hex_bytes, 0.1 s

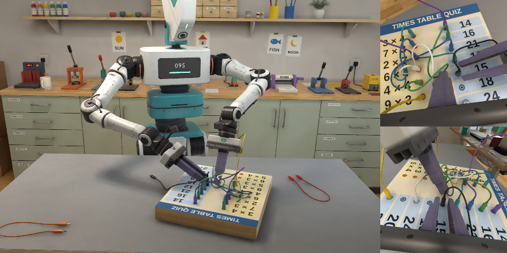R 53 581 1192, 80 53 -29, -34 0 -94, 20. L 107 587 1176, -20 88 -43, -90 0 43, 0. Base. Camera 660, 0 30 95, 100 -1 0

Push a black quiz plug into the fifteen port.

8387F473B7FC7CC801C9682B82E74E800800800FFF800800800
